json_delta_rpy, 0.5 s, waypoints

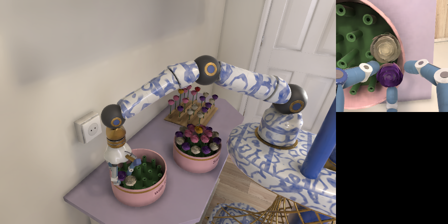R 507 428 126, 0 0 -100, 58 82 0, 42, tips 0 -29 146, 25 14 146, -25 15 146. Base. Camera 96 815 725, 43 -74 -52, -86 -51 3

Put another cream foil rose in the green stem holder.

{"arm": {"position": {"x": -16.1, "y": -84.0, "z": 40.2}, "rotation": {"roll": -0.2, "pitch": -0.1, "yaw": -1.7}, "thumb": {"thumb_x": 0.0, "thumb_y": -0.1, "thumb_z": 0.0}, "index": {"index_x": -0.2, "index_y": -0.4, "index_z": -0.1}, "middle": {"middle_x": -0.3, "middle_y": 0.3, "middle_z": 0.0}}}
